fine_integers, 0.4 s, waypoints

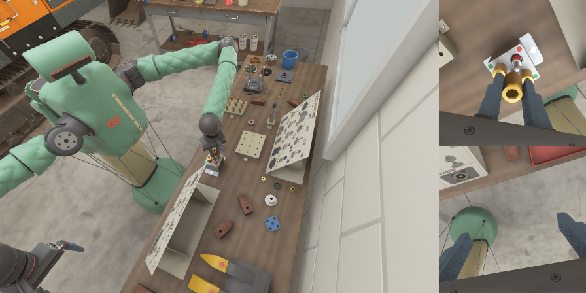R 507 -581 359, 0 0 -100, 0 -100 0, 110. L 667 43 169, 0 0 -100, -67 -74 0, 24. Base. Camera 968 -387 984, -30 48 -83, 90 42 -8
50692,-58101,35889,-31383,10,56,11000,66682,4333,16927,-29320,11210,35,2404,0,0,0

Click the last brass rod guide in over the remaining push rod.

50665,-57922,35923,-31385,9,64,11000,66400,3480,16011,-29369,11236,25,0,0,-5,-5
